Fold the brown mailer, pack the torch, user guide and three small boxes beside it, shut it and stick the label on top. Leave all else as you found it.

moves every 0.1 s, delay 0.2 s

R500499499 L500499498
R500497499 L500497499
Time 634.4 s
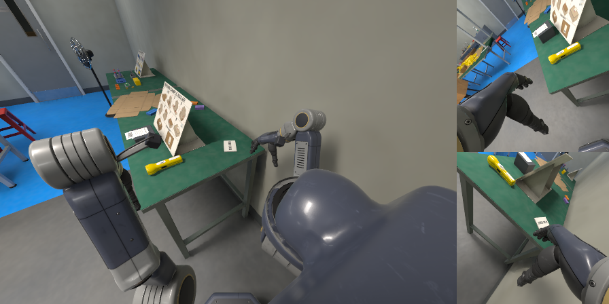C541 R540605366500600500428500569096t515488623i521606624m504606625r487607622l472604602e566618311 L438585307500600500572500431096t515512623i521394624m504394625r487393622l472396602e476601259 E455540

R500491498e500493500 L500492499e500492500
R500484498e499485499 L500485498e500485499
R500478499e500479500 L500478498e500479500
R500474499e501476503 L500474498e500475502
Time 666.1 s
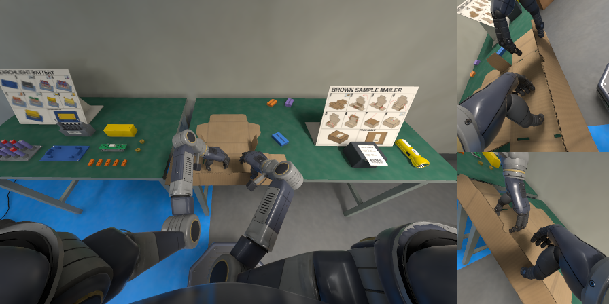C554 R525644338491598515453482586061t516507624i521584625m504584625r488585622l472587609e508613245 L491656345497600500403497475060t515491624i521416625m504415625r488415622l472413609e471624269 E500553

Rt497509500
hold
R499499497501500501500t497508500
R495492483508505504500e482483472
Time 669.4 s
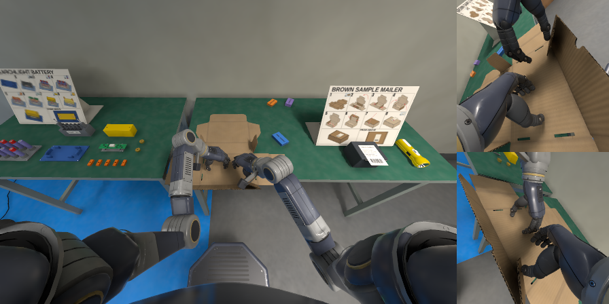C554 R518643331495600507442491581059t516510624i521584625m504584625r488585622l472587609e578629252 L491656344497600500403497475060t515491624i521416625m504415625r488415622l472413609e471624269 E500553

hold
R504479499503505501500t500494500i500504500m500504500r500504500l500504499
R509460497505510503500t500484500i500513500m500513500r500512500l500510496
R516467494505509505500t500476498i500520499m500521500r500520500l500515494e483505484 Li500494500
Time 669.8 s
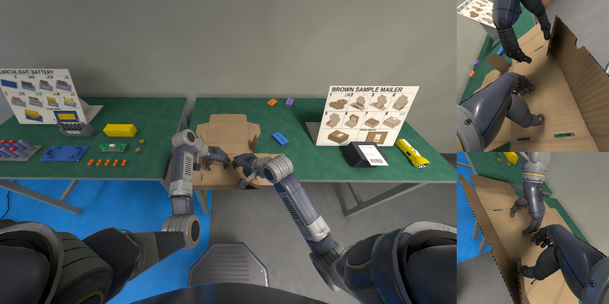C554 R519640331494599509445489583061t516509624i521585625m504585625r488586622l472588609e578629252 L491656344497600500403497475060t515491624i521416625m504416625r488415622l472413609e471624269 E500553

R522484493505505507500t500477496i500517498m500518500e451511459
R525491493505503508500t500491499r500510499e424508454
R528491492506503509500t500500501l500503498e419497465
R538492489508504511500i500501500r500502500e425488477 Lm500498502
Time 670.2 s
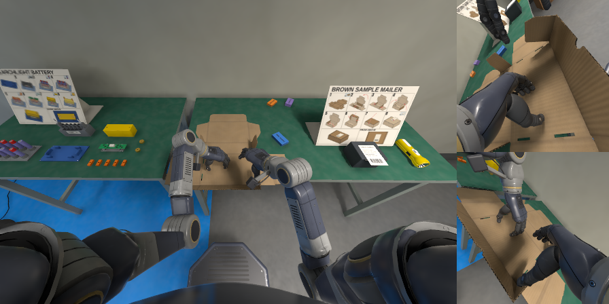C554 R527630329485597517455478586096t515484621i521605624m504606625r487605622l472602603e559632238 L491656345497600500403497475060t515491624i521416625m504416625r488415622l472413609e471624269 E500553

R547497485509504513500e441486488
R549502488512504515500e461489502
R545508494514504517500e478494510
R542514498515504517500e491499514 Li500499500
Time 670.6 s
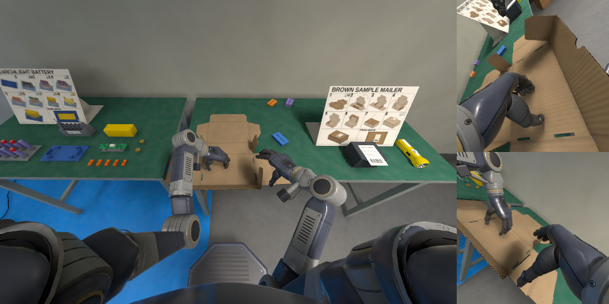C554 R547628324464587535469454583096t516487623i521606624m504606625r487607622l473601604e533627232 L491656345497600500403497475062t515491624i521412625m504416625r488415622l472413609e471624269 E500553

R538519501516505516500
R530530504517505515500 Li500501500
R521541507517505513500 Lm499496501
R511547509511504508500 Li500502500
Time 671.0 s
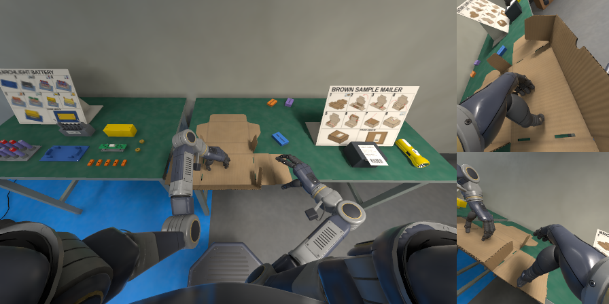C554 R562638326449564557489429570096t515487623i521606624m504606625r487607622l473601604e531627238 L491656345497600500403497475062t515491624i521412625m504417625r488415622l472413609e471624269 E500553

R504546512504502504500 Li500502500
R500529521501501501500 Li500503500
R499507527 Li500504501m500495502
R499486521
